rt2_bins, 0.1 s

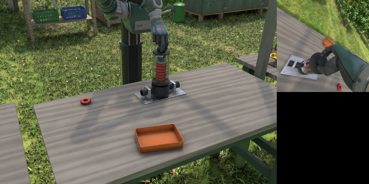R 387 -8 270, -1 0 -100, 99 -12 -1, 33, tips 16 23 124, 24 71 125, 6 72 125, -10 43 56, -22 42 51. Base. Camera 1605 -614 738, -82 32 -47, 37 93 -1

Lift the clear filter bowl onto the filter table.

0 129 128 128 129 127 167 205 128 128 128 128 128 128 128 128 128 128 128 128 128 128 128 128 128 128
